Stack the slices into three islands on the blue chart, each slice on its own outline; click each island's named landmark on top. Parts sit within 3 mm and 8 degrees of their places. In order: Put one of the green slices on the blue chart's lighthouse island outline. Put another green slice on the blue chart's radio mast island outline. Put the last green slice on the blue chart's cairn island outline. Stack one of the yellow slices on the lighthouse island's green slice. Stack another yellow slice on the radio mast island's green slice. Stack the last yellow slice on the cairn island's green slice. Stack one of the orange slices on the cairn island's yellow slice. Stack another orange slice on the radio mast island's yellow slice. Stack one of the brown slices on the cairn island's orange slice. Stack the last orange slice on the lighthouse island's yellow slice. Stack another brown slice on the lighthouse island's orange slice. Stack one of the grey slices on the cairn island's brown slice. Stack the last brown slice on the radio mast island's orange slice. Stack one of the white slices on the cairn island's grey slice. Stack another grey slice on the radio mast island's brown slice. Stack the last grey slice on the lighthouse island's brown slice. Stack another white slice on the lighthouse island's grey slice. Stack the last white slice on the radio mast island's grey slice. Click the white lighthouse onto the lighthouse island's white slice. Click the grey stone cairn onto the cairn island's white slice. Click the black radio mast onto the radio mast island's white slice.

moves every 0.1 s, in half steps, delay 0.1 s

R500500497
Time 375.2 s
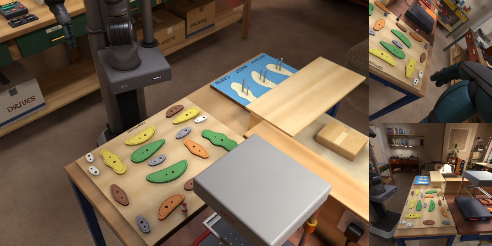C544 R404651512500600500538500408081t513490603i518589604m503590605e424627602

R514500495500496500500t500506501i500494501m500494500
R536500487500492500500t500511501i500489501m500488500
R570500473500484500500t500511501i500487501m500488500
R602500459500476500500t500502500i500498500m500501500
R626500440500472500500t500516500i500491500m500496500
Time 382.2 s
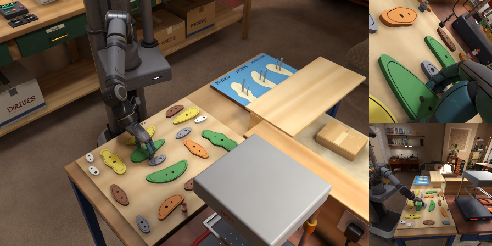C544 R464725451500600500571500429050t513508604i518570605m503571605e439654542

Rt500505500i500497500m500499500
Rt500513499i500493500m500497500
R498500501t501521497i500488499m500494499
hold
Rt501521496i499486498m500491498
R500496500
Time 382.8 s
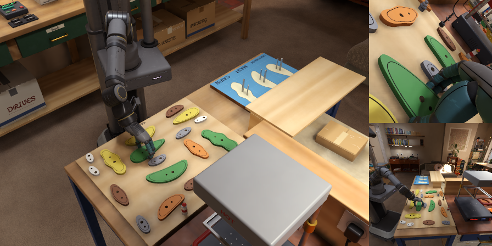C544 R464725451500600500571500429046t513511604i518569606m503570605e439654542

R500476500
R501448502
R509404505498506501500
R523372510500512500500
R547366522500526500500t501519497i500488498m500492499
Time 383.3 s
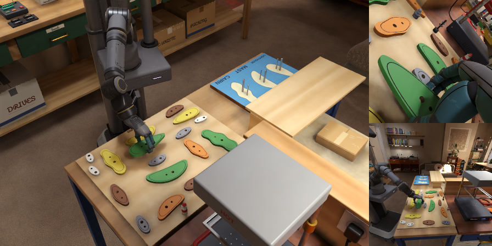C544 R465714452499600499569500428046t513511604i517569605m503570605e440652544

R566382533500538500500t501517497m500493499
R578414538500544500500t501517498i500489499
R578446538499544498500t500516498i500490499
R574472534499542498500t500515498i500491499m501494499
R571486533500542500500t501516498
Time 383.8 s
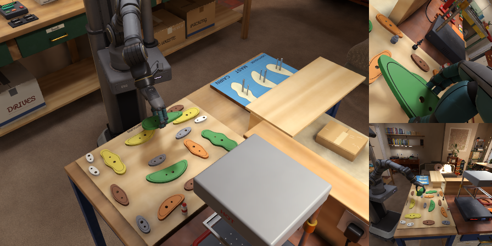C544 R479694459500600499547500412046t513510604i518568605m503570605e448643556

R570494532500540500500t501517498i499490499
R570498532500540500500t501518497i499489499m500493499
R567500531500538500500t501519497
R566498530500538500500
R560498529499536498500t501520497i500488499
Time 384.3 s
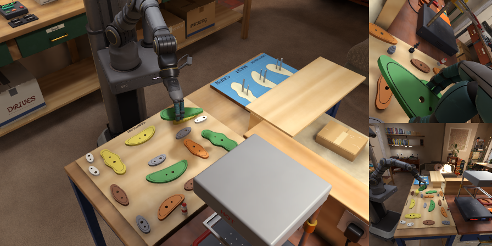C544 R496693466499600500516500401046t513510604i517568605m504570605e461643565

R556500527499532498500m500492499
R546500523500528500500
R539500518500522500500
R528498514500518500500
R520500510502512499500
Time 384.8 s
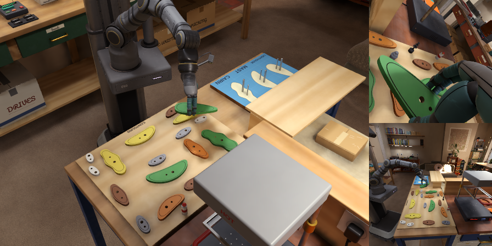C544 R506693471499600499496499400046t513510604i518568606m503570605e469648568

hold
R503500500
hold
Rt502519497
hold
hold
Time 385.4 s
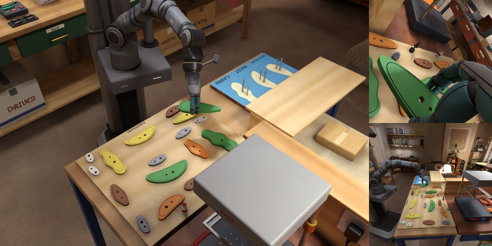C544 R508693471500600500493500400046t513510604i518568606m503570605e470649567

hold
R497498500
R496498498
hold
hold
hold
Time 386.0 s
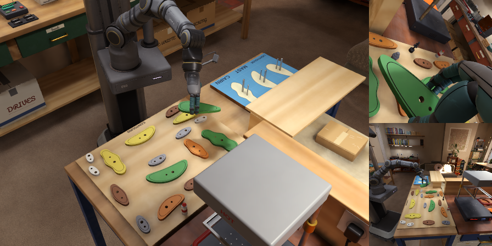C544 R508693471500600500493500400046t513510604i518568606m503569605e470649567

B501501501
B505505507
B514514517
R502500499 B524524530
B533534541
B539540550
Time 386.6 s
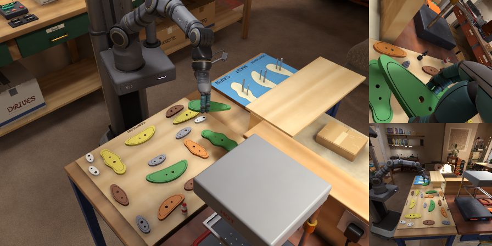C544 R520693473500600500498500400046t513510604i518568606m503569605e479649567

B543544554
B543545556
B541544554
B537539549
Rt500518498m500493499 B531532540
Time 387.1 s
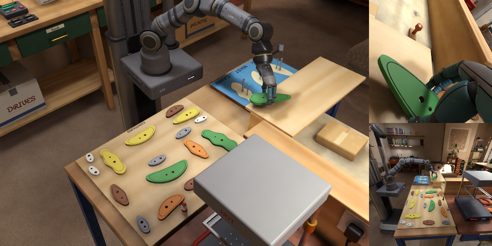C544 R574693483500600500517500401046t513510604i518568606m503569605e515649568

B523523529
B513513516
hold
Rt501520497
Rt501521496i499488498
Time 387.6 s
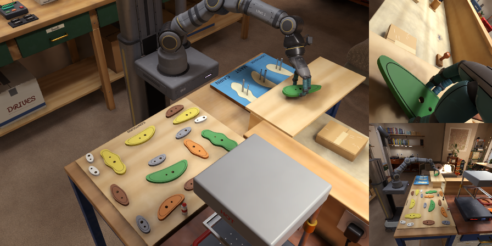C544 R599693492500600500526500403046t513510605i518568606m503569605e532649571

hold
hold
hold
Rt501518498i500489499
Rt501517498
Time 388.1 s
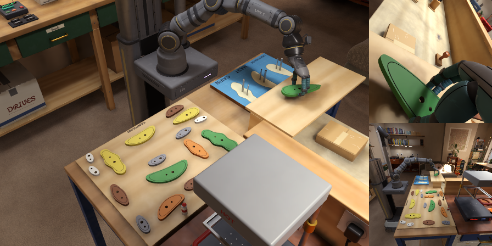C544 R598693492500600500526500403046t513510604i517568605m503570605e532649571

Rt501516498i500490499m500494499
Rt501515498i500491499
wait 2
R495498516500506500500t501517498i500490499
R494500538500514500500
R490498576500528500500i499489499m501493499
R488500605500538500500t501518498
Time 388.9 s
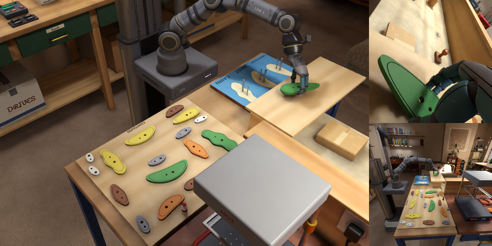C544 R598693496500600500521500402046t513510605i518568605m503570605e532648573

R485498628500546500500t501518497
R482498640500552500500t501520497
R482498650501556502500t501521496i500487498m500492498
R482500656501560502500
R481500659501560502500
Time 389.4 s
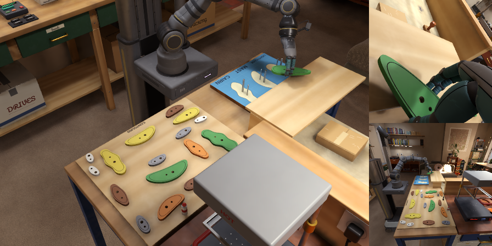C544 R595693525500600500485500401046t513510605i518568605m504569605e529645591

R481502654501558502500t501520497i500488499m500493499
R483512638501550502500t501519497i500489499
R485526615501542502500t501518498i499490499m500494499
R490544581501532502500t501517498e508526537
R492552552501520502500
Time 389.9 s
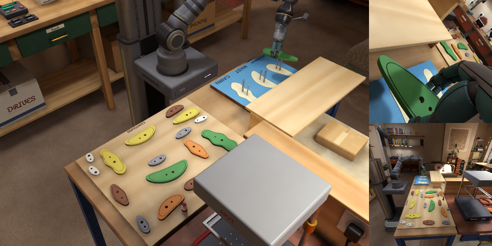C544 R592697556500600500447500415046t513510605i517568605m504569605e529649606

R497550525501510502500
R497538510t501519497i500489499m500493499
R498520501500502500500
hold
hold
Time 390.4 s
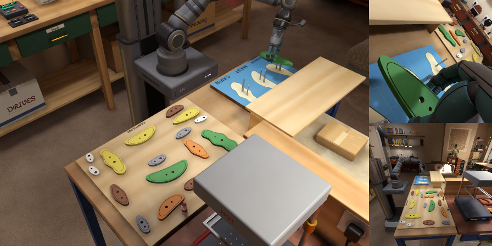C544 R591704560500600500443500418046t513510605i518568606m503570605e530651608

R499500498
hold
R502500499
R512500506
R524500514
R538502523502500499500
R545502528
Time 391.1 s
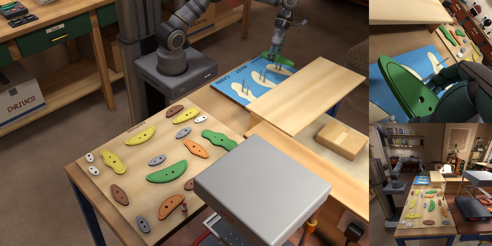C544 R595705562500600500443500418046t513510605i518568606m503570605e532654607

R540502525
R528502519
hold
hold
R502500499
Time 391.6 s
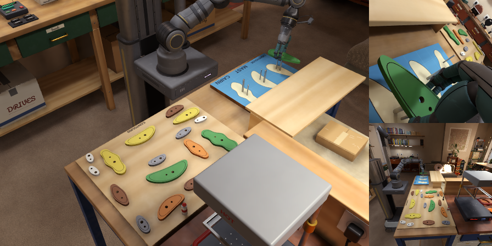C544 R601705566500600500443500418046t513510605i518568606m503570605e536658606

hold
hold
hold
R499502498
R499506498500502500500
R499510498
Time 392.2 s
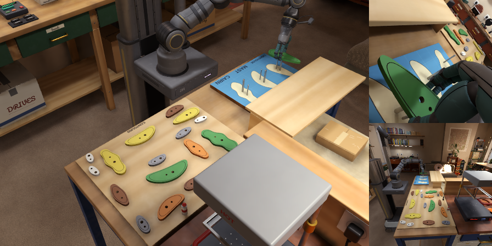C544 R601706566500600500443500418046t513510605i518568606m503570605e537659605

R498512497
R498512497
R499512498
R500512500
R499512498
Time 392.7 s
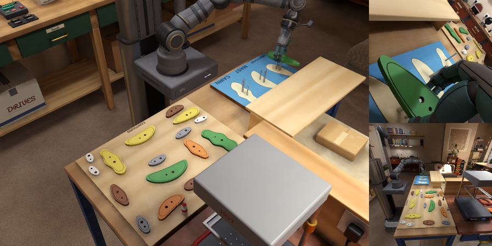C544 R601708566500600500442500418046t513510605i518568606m503570605e537659606

R499508498
hold
hold
hold
R499514498
R499530498
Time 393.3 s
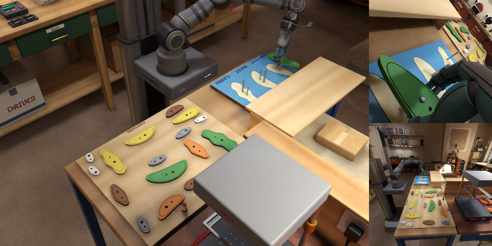C544 R601710566500600500443500418046t513510605i518568606m503570605e537660606

R499550498
R500558497
R499552498
R499536498
R499520498
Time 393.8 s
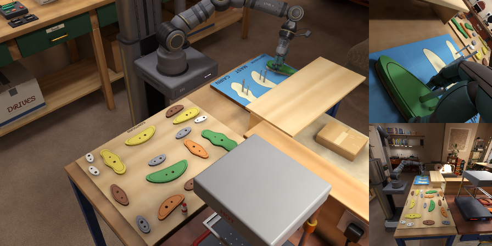C544 R601720566500600500443500418046t513510605i518568606m503570605e538662607

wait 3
Rt501515498i500491499m500495499
Rt500505500i500497500m500498500
Rt500499500i500501500m500501500
Rt500499500i500501500m500501500
Rt500498500i500502500m500502500
Rt500498500i500502500m500502500
R499494498t500497500i500503500m500503500
R499472498t500495500i500505500m500505500
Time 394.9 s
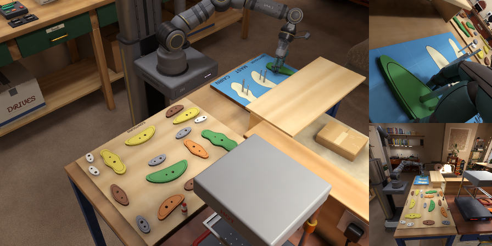C544 R601722566500600500443500418053t513506605i518572606m503573605e538663608

R498444497m500504500
R493402485500498500500m500502500
R487374470500494500500t500499500
R473366440500488500500t500506500i500497500m500498500
R457380409500484500500t500501500i500499500e464440477
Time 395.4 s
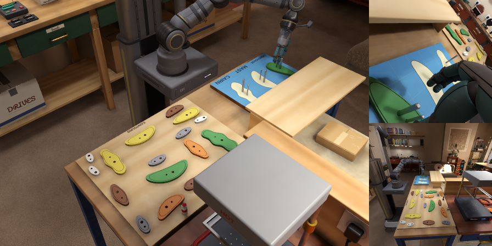C544 R600705563500600500444500417061t513503605i518576606m503576605e536658606

R441412379500478500500t500506500i500497500m500497500
R433442362500474500500t500498500i500501500m500500499
R424470354498472501500m500501500
R420486352498472501500m500501500
R416496353498470501500
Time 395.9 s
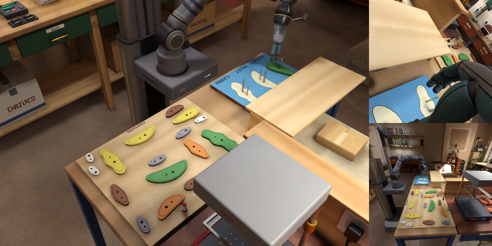C544 R586689537500600500459501409058t513505605i518575606m503575605e527644600

R412500353500470500500
R408502356500470500500
R405502358499472498500
R402500361499472498500
R399500363497472500500
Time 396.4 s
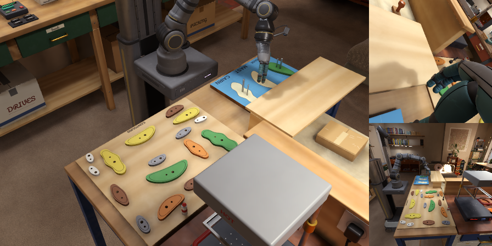C544 R567689506500600501481501402059t513504605i518575606m503575605e516635589

R401500369498472501500
R403500378498474501500
R410500390500476500500
R413500401499476498500
R419502409499478498500
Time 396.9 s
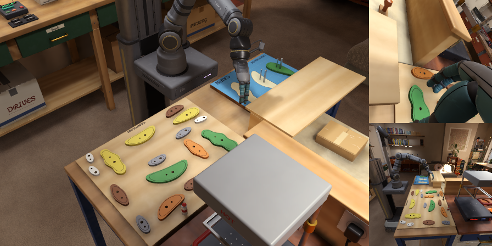C544 R546689479500600501500501400059t513504605i518575606m503575605e509632576

R421506414499480498500
R422508419500480500500
R420510420500480500500
R417510420498480501500
R415514419497480500500
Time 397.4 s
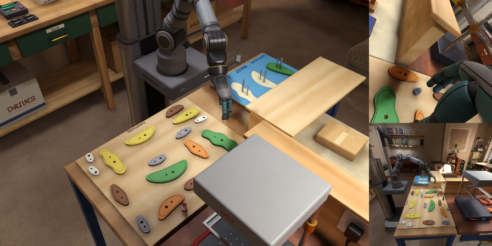C544 R527691460500600501517501402059t513504605i518575606m503575605e505634561

R408520417497480500500
R399526412500478500500
R390536408500476500500
R385544407500474500500
R391554415499476498500
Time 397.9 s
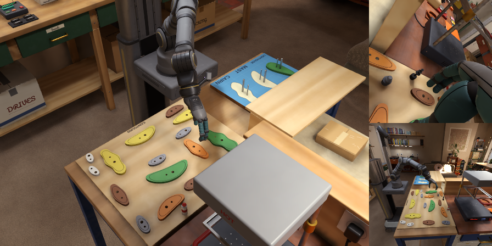C544 R508696443500600501532501405059t513504605i518575606m503575605e500640547

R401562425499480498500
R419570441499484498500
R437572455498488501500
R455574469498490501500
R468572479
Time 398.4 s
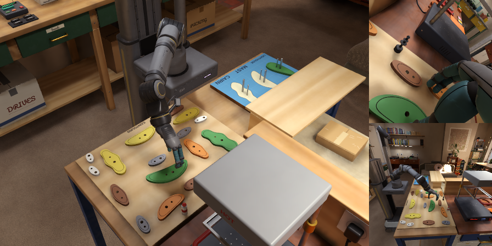C544 R489710429500600501545500411059t513504605i518575606m503575605e488657529

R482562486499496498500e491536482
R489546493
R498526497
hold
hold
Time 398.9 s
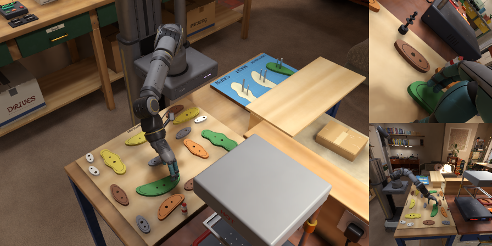C544 R486721427501600500547500412059t513504605i518575606m503575605e485664525

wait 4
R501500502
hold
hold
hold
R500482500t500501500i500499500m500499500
